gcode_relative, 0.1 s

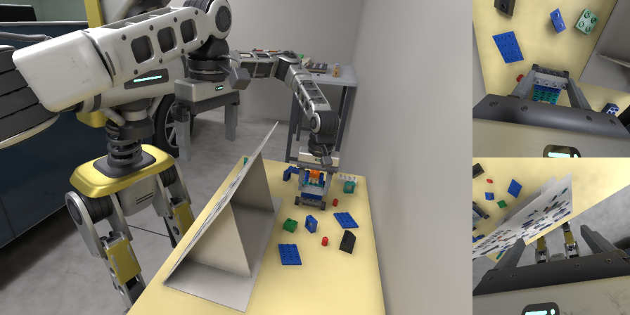R 340 -36 321, 0 0 -100, 0 -100 0, 110. L 419 322 79, 0 0 -100, -93 -36 0, 62. Base. Camera 670 -374 532, -55 70 -45, 78 63 3

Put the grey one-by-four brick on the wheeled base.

T2 G91 G1 X0.0 Y0.4 Z-3.0 A0.0 B0.0 C0.0 S50.4
